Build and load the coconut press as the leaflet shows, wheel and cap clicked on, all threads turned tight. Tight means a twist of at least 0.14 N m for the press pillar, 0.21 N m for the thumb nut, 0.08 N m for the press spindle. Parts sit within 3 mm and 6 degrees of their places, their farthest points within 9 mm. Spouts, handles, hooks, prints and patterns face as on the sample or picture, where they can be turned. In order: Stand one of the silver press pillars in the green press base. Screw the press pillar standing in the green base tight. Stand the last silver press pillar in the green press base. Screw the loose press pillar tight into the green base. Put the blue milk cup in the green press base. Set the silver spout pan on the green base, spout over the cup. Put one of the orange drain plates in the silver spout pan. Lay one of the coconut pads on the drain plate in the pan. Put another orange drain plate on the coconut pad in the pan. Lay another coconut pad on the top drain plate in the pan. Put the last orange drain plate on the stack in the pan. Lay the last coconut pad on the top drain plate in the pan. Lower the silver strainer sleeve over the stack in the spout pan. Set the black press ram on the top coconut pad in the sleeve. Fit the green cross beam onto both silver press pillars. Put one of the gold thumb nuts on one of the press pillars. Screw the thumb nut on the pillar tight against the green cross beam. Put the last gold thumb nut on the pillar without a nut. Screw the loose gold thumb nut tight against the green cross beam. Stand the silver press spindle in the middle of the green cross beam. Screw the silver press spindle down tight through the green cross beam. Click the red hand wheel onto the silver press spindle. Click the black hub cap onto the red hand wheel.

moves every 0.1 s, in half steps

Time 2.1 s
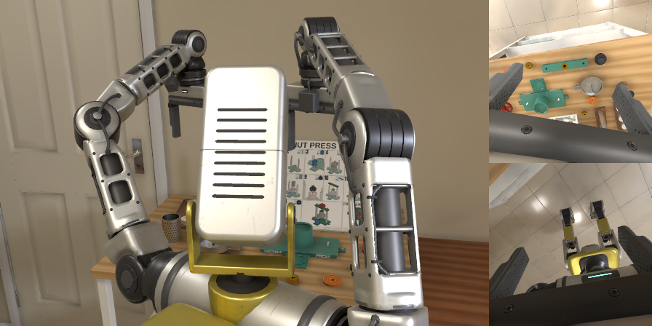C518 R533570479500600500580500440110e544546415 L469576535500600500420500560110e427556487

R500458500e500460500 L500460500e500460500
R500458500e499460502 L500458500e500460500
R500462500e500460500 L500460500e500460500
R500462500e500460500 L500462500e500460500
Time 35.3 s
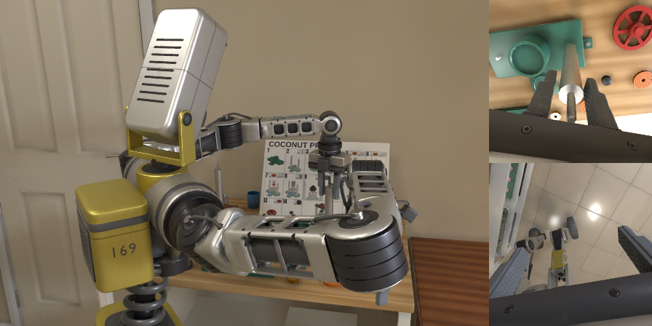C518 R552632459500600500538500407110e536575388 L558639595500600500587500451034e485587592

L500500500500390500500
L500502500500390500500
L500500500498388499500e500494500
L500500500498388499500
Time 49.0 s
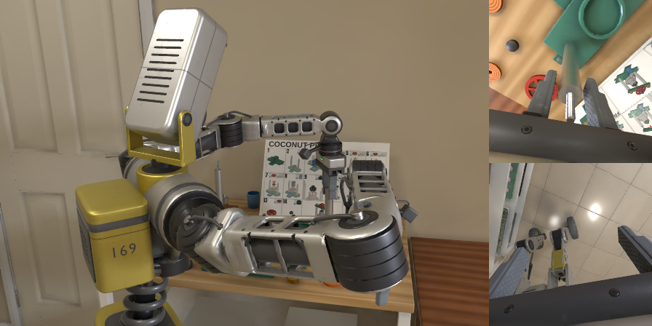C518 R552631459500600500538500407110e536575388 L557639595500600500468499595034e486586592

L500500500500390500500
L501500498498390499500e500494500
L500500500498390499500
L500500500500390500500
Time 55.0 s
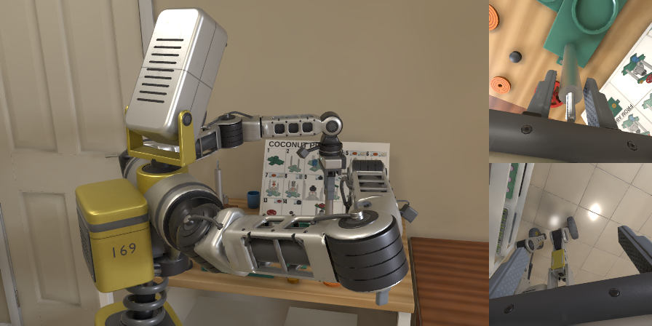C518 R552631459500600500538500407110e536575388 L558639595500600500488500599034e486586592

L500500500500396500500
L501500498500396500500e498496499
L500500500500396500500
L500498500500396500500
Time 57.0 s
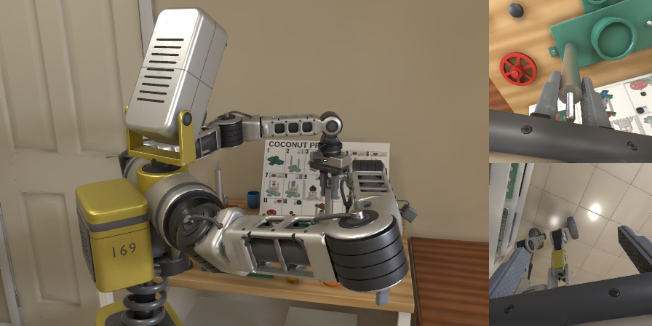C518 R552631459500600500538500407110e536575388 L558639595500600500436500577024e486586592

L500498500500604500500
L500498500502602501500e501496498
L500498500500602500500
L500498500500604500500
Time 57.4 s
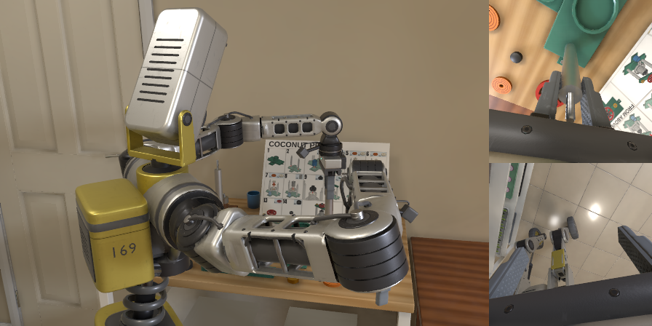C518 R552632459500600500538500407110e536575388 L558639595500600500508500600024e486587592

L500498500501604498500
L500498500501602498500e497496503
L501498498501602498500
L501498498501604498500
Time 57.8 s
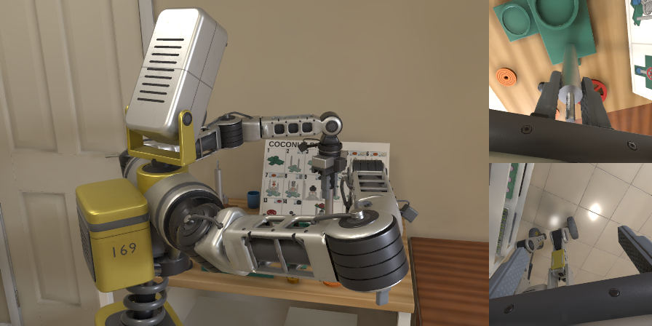C518 R552631459500600500538500407110e536575388 L558639595500600500576500565024e486587592

L501498498501604498500
L501498498501604498500
L501498498501604498500e499496502
L501498498501604498500
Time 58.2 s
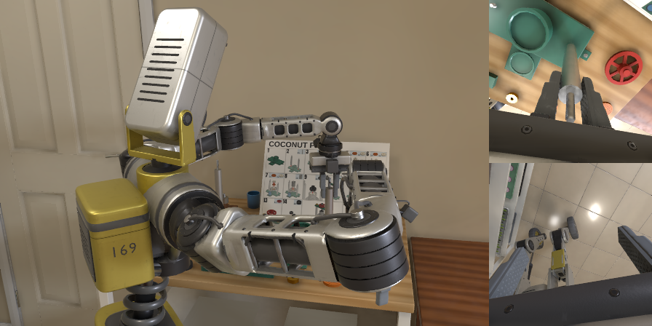C518 R552631459500600500538500407110e536575388 L558639595500600500600500494024e486588592

L501498498501604498500
L500498500500606500500
L500498500500600500500
L500498500501564498500e497492503
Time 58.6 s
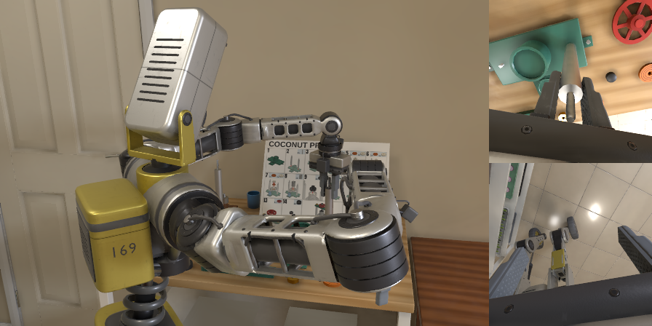C518 R552631459500600500538500407110e536575388 L558639595500600500569500428025e486588592

L500498500500526500500
hold
hold
L500498500500504500512
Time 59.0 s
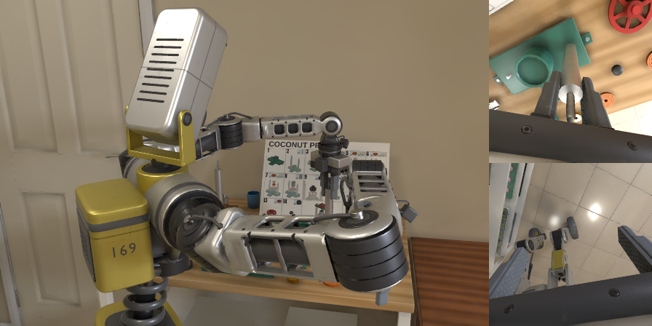C518 R552631459500600500538500407110e536575388 L558639595500600500562500421024e486587592

hold
hold
hold
L498498499
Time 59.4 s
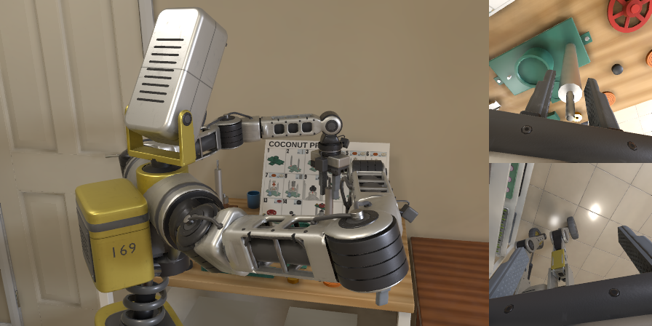C518 R552631459500600500538500407110e536575388 L558639595500600500561500420036e486587592

L498482499
L500460500
L500434500
L497416503500498500500
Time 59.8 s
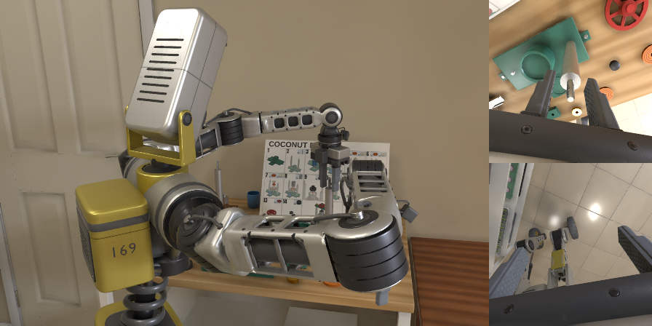C518 R552631459500600500538500407110e536575388 L558631595500600500561500420036e486583591

L478418514500486500500
L454434530500470500505
L424462549500452500500
L403486562500440500500e406494566
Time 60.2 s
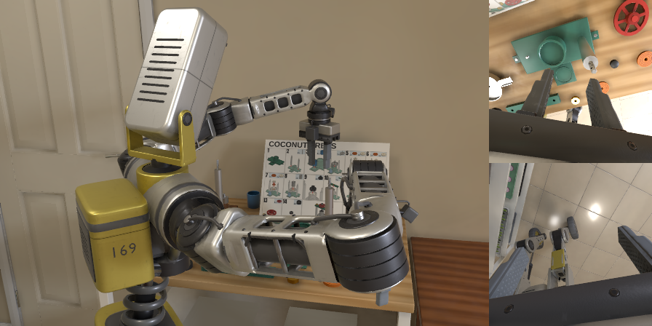C518 R552632459500600500538500407110e536575388 L548616601500600501576500435041e477578597

L395496570498434499500
L393498569498434499500
L394498567499434502500
L394498567499432502500
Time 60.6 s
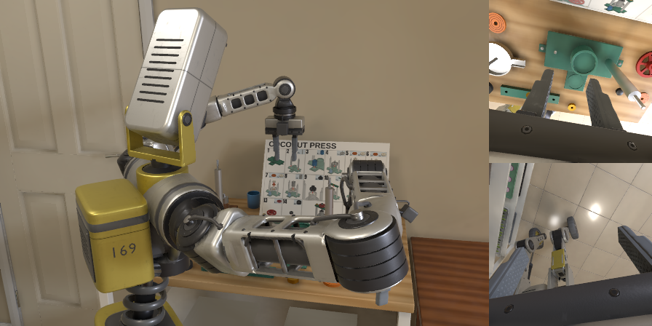C518 R552631459500600500538500407110e536575388 L525616615501600500598499480041e455579608

L396496568499432502500e408508521
L395498570499434502500e413508514
L394498567500434500500e415510509
L394498567500434500500
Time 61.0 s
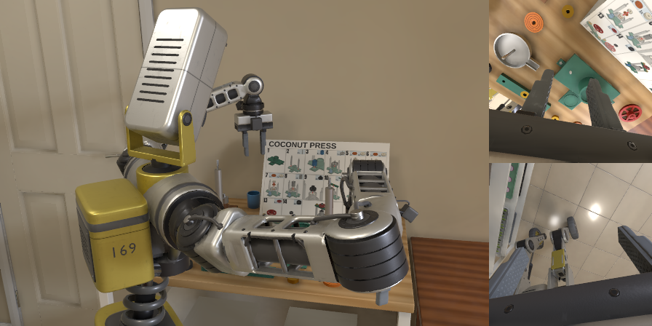C518 R552631459500600500538500407110e536575388 L501615630501600500595499530041e435582611

L394496567499434502500
L398498569499434502500
L407504562500440500500
L421512550502450501500
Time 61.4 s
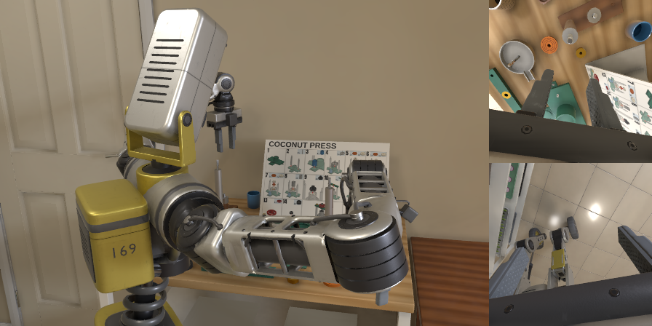C518 R552631459500600500538500407110e536575388 L479615644501600500570500572041e420586611

L454524530502472501500
L485532509
L500522500499500502500
hold
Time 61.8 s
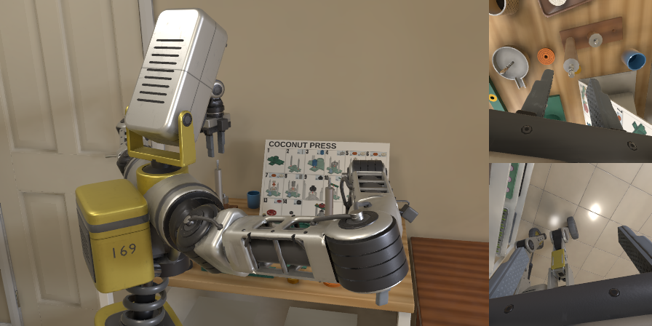C518 R552631459500600500538500407110e536575388 L473620648500600500560500580041e416588610

L500500500500500500500
L500500500
L502502501
L502516501
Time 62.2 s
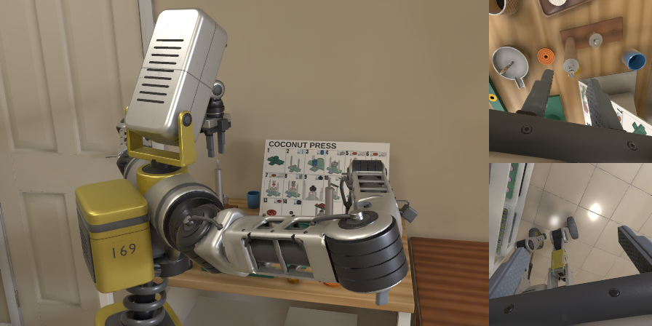C518 R552631459500600500538500407110e536575388 L473620648500600500560500580041e416588610

L502530501
L500544500
L500554500
L500558500
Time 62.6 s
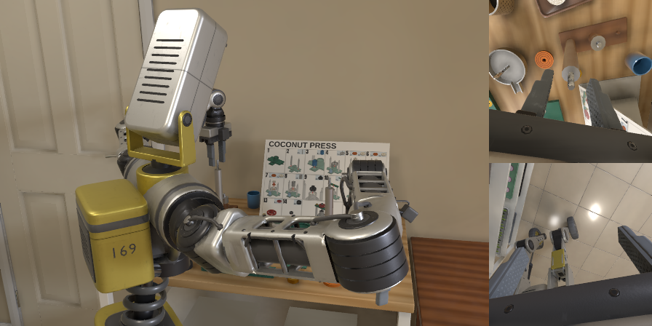C518 R552631459500600500538500407110e536575388 L473629648500600500560500580041e414590609

L500556500
L500548500
L500534500
L500516500
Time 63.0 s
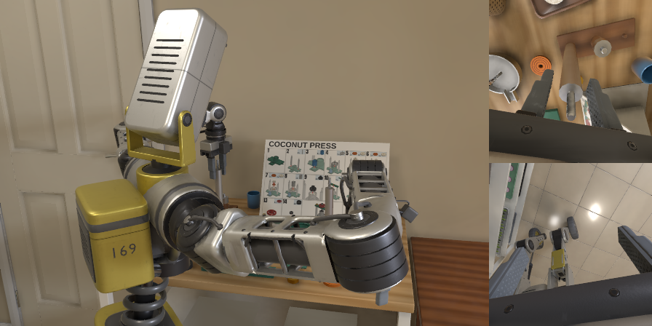C518 R552631459500600500538500407110e536575388 L473640648500600500560500580041e413592609

L500506500
hold
hold
L500498500500500500473
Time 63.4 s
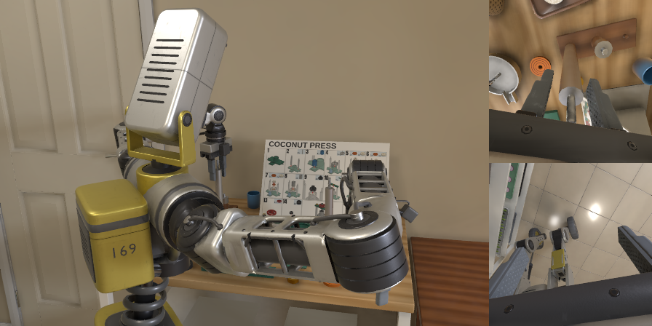C518 R552631459500600500538500407110e536575388 L473641648500600500560500580041e412592609

hold
L500500500
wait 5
L502502501
hold
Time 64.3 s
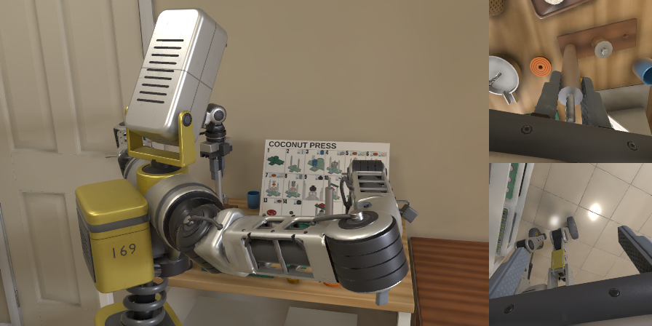C518 R552631459500600500538500407110e536575388 L473640648500600500560500580024e413592609

hold
hold
L500486500
L501468498
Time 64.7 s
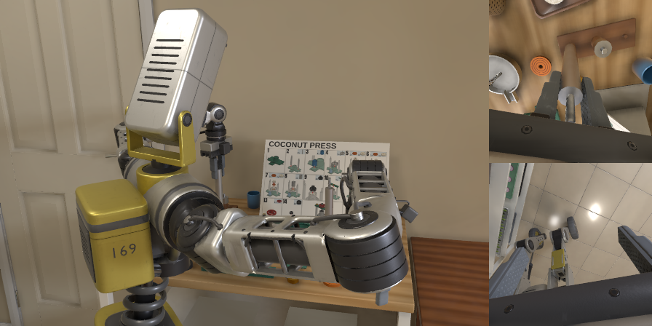C518 R552631459500600500538500407110e536575388 L473639648500600500560500580024e413592609

L512448488501490498500
L527442473500478500500
L550460450500462500500e526484505
L568486429500448500500e530484507
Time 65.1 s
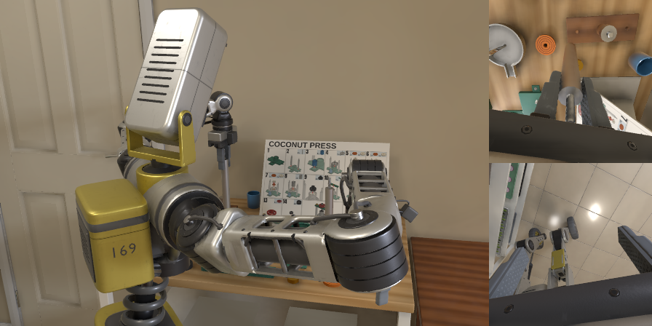C518 R552631459500600500538500407110e536575388 L481629640500600501541499591024e416590610

L576496422500440500500e541484507
L578498421498438499500
L578496421500436500500
L577496418500436500500
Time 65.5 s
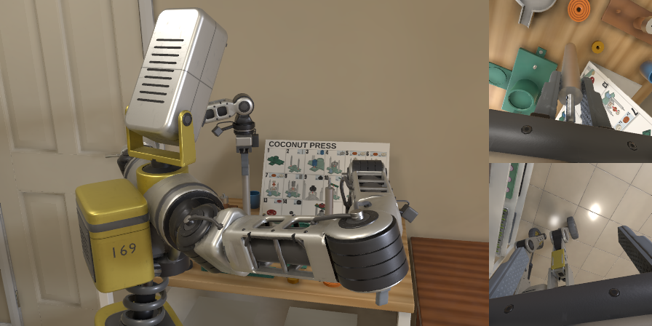C518 R552631459500600500538500407110e536575388 L498629623499600501496499600024e427587612

L577496420500438500500
L575498424498440499500
L567506433498446499500e562484494
L552516446500456500500
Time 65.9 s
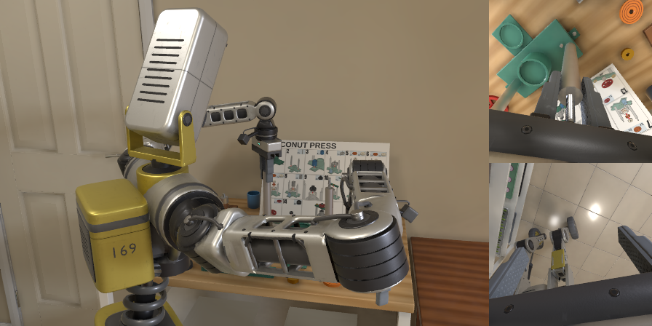C518 R552632459500600500538500407110e536575388 L514630607499600500455499590024e441584611

L528522471500476500500
L508528491
L500520500
hold
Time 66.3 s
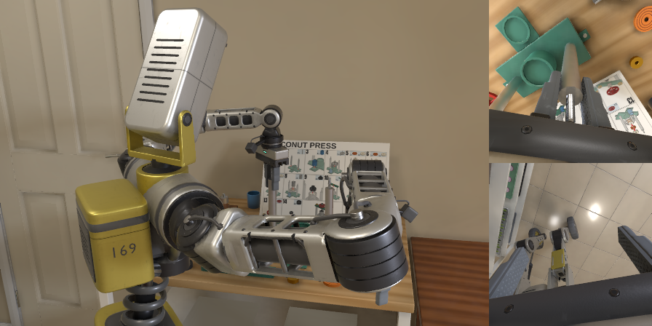C518 R552631459500600500538500407110e536575388 L516635605499600500450500586024e445585611

hold
hold
L497502501501498498500
L497508501
L498512499
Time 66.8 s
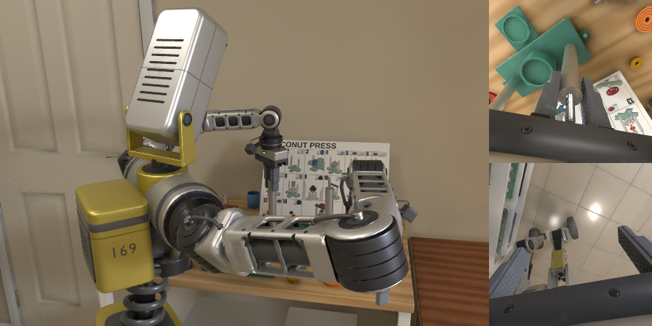C518 R552631459500600500538500407110e536575388 L516636605500600500449500586024e444585611

L498512499
L500512500
L500510500
L500506500
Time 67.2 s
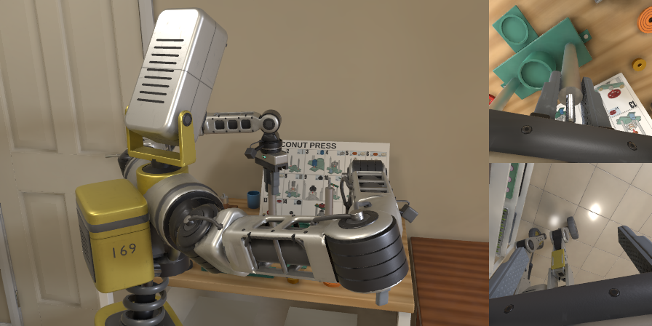C518 R552631459500600500538500407110e536575388 L516639605500600500449500586024e444586611

hold
hold
L498502499499546502500
L498502499499590502500
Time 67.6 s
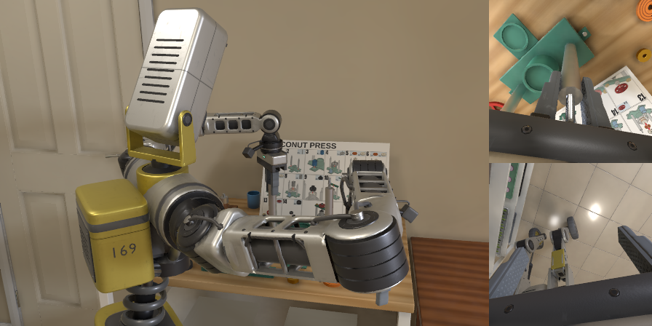C518 R552631459500600500538500407110e536575388 L516639605500600500470500595024e444586611

L498502499499606502500e500500500
L498502499499606502500
L498502499499606502500
L496502498500606500500
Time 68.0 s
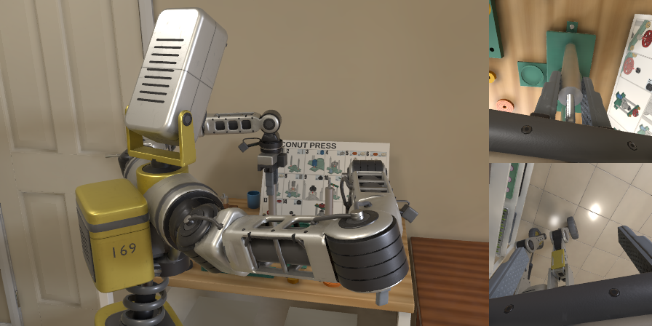C518 R552631459500600500538500407110e536575388 L516639605500600500547500588024e444587611

L496502498502606501500e500498500
L496502498502606501500
L496502498502608501500
L496502498502608501500
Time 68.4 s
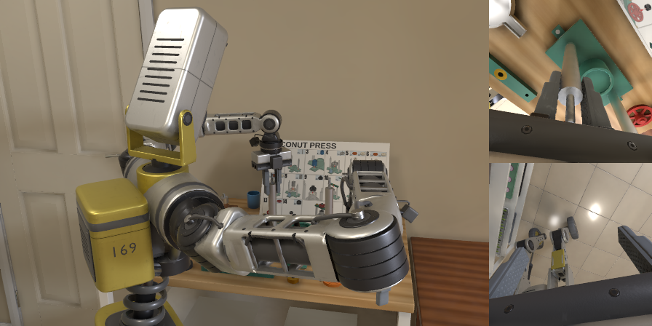C518 R552632459500600500538500407110e536575388 L516639605500600499596500527024e444587611

L496502498502606501500e500500500
L496500498502606501500
L496500498502606501500
L496500498502606501500e496498500
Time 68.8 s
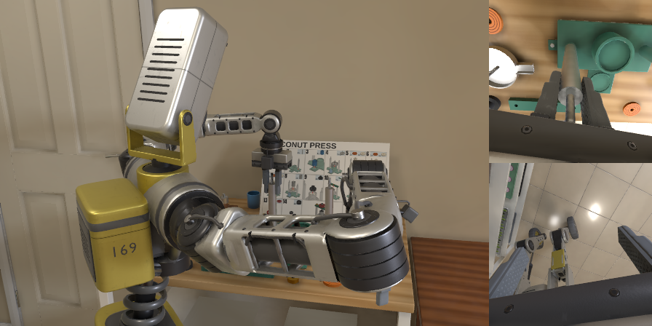C518 R552632459500600500538500407110e536575388 L516639605500600499587500450024e445588611

L496500498502608501500
L496500498502608501500
L496500498500606500500
L496500498500600500500e496498500
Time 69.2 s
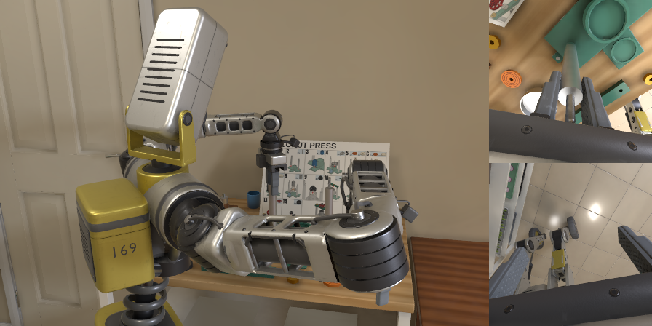C518 R552632459500600500538500407110e536575388 L517639605499600500525500403024e445588611

L496500498500562500500
L496500500501522498500
hold
hold
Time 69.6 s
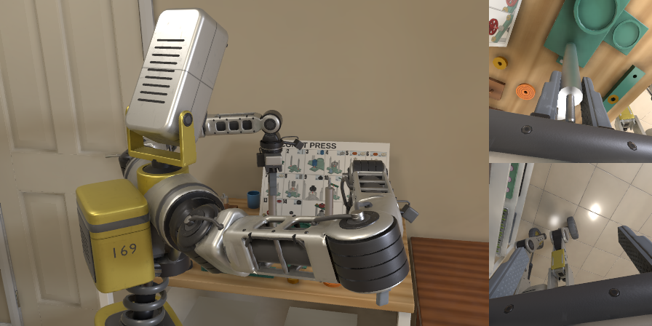C518 R552632459500600500538500407110e536575388 L517639605500600500506500400024e445588611

L496500498501498498510
L498498499501488498500
L500498500501450498500
L502498501500412500500
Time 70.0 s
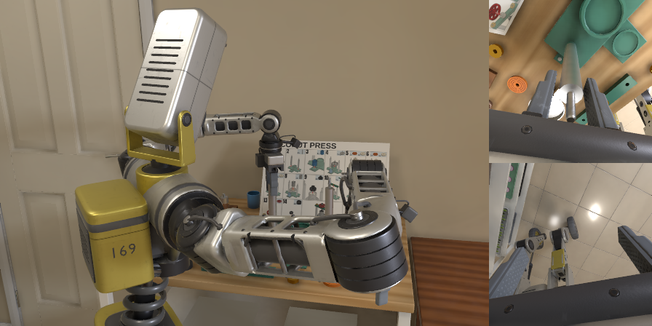C518 R552631459500600500538500407110e536575388 L516639605500600500531500405034e444588611

L502500501500394500500
L502500501500390500500e500496500
L500500500500388500500
L500500500500388500500
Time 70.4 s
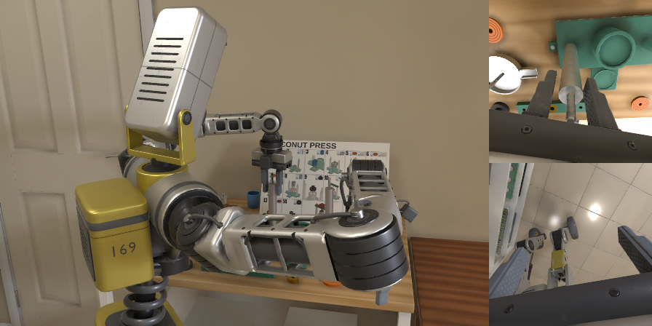C518 R552631459500600500538500407110e536575388 L516639605500600500591500458034e445587611

L500502500500390500500e498494499
L500500500500390500500
L500498500500390500500
L500500500500390500500
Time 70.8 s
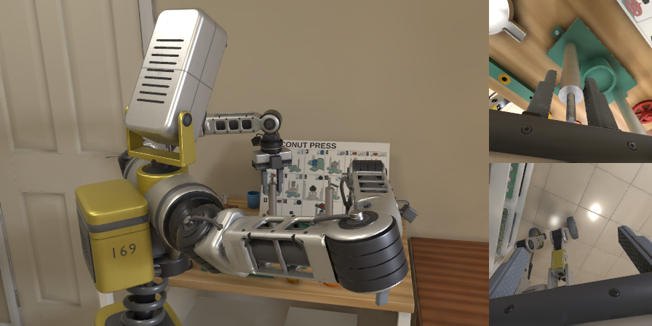C518 R552631459500600500538500407110e536575388 L516639605500600500592500539034e445587611

L500500500500388500500
L500500500500388500500e496494500
L500500500500390500500
L500500500500390500500
